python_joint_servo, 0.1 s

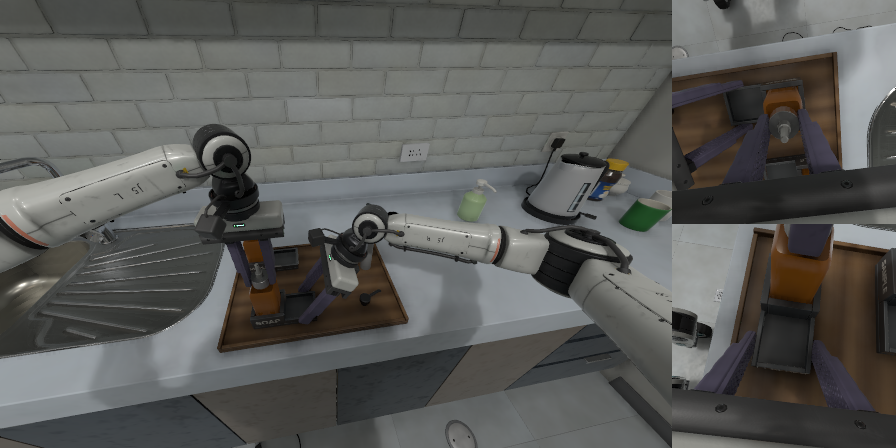R joints 72 35 -82 96 -89 60 -31, 475 -12 898, 3 54 -84, 100 -6 0, 71. L joints 91 21 -81 88 -89 99 -116, 481 70 1003, 0 0 -100, 6 100 0, 36. Torso joints 381. Base. Camera 155 -18 1365, 78 -17 -60, -21 -98 0
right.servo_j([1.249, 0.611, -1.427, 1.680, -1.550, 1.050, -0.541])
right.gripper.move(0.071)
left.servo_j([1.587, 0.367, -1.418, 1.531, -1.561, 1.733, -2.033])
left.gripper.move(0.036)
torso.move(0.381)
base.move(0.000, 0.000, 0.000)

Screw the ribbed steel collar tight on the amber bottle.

right.servo_j([1.250, 0.610, -1.427, 1.679, -1.549, 1.051, -0.542])
right.gripper.move(0.065)
left.servo_j([1.586, 0.365, -1.417, 1.528, -1.563, 1.734, -2.330])
left.gripper.move(0.026)
